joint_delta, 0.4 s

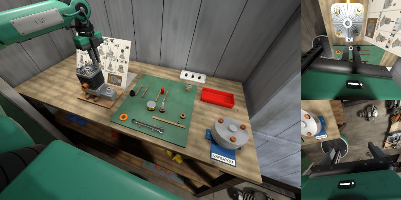R joints 150 83 -128 124 -72 104 -139, 397 -423 254, 0 0 -100, 0 -100 0, 110. L joints 132 70 -121 98 -75 96 106, 536 477 250, 0 -1 -100, 99 -17 0, 12. Torso joints 576. Base. Head 22 46. Camera 128 30 547, 64 26 -73, 37 -93 0

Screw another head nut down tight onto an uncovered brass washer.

R501499501499501501500500 L516512478381473526533488 T499 B500500500 E500500
